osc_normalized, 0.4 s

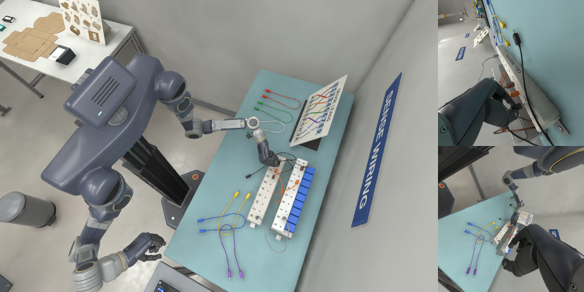R 281 -303 347, 56 10 -82, -18 98 0, 14, tips 15 26 124, 15 68 125, 6 43 74, -10 40 66, -22 39 59. L 521 268 73, 88 3 -47, 0 100 6, 2, tips 16 -33 124, 16 -56 126, 6 -45 63, -10 -43 56, -22 -42 51. Base. Camera 574 -203 1222, -29 35 -89, 89 44 -12

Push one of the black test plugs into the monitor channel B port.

[-0.003, -0.005, 0.000, 0.000, 0.000, 0.000, 0.71, 0.000, 0.000, 0.000, 0.000, 0.000, 0.000, 0.000, 0.000, 0.000, 0.000, 0.000, 0.000, 0.000, 0.000, 0.000, 0.006, 0.041, -0.102, 0.000, 0.000, 0.000, 1.00, 0.019, -0.130, -0.082, 0.034, 0.125, -0.100, 0.000, 0.000, 0.000, 0.001, 0.002, 0.007, 0.000, 0.000, 0.000, 0.000, 0.000, 0.000]
